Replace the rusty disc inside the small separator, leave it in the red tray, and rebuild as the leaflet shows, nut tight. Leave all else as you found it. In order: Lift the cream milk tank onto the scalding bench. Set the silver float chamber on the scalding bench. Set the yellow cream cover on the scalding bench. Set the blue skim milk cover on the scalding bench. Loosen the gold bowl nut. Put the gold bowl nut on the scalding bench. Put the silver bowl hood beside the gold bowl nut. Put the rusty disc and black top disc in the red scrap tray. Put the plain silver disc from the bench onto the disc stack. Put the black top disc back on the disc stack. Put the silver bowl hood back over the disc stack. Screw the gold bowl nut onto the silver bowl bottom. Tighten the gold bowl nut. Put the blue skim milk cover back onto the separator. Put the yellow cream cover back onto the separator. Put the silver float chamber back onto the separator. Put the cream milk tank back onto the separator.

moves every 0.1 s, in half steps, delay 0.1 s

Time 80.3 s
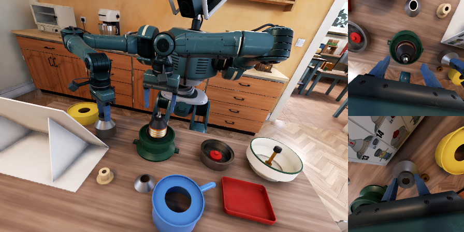C534 R445599379500600500428500570043e396540436 L500577368500600500401500516082e574513365

L501544498498500499500
L500564500
L500572500
L500560500
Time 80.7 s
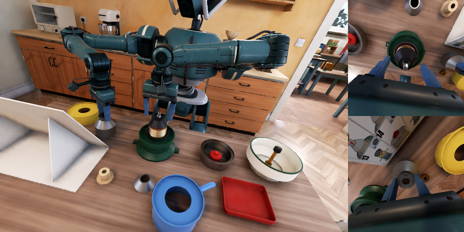C534 R445599379500600500429500570043e396540436 L500589368501600499401501516082e572519364

R500500500 L500538500500500500460
R500510500 L500518500500500500460
R500520500 L500506500500500500460
R500522500 L500500500500500500460
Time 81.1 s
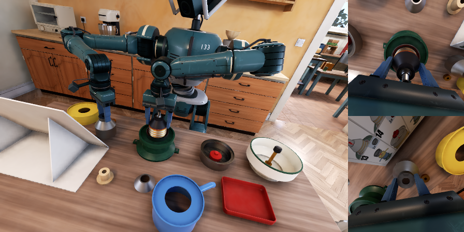C534 R445601379500600500429500570043e396541436 L500594368501600499401501516069e572522363

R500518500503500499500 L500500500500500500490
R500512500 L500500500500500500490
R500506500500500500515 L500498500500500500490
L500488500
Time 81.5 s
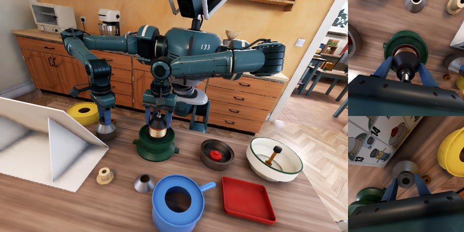C534 R445604379500600501429499570048e396542435 L500594368501600499401501516069e572522363

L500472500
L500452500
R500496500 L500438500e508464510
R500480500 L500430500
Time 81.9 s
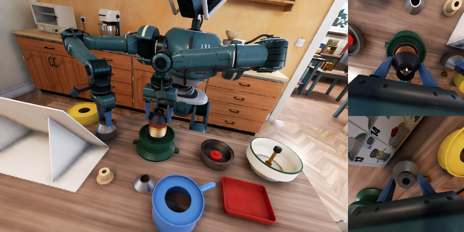C534 R445604379500600501429499570058e396542435 L500585368500600499401501516070e573517364

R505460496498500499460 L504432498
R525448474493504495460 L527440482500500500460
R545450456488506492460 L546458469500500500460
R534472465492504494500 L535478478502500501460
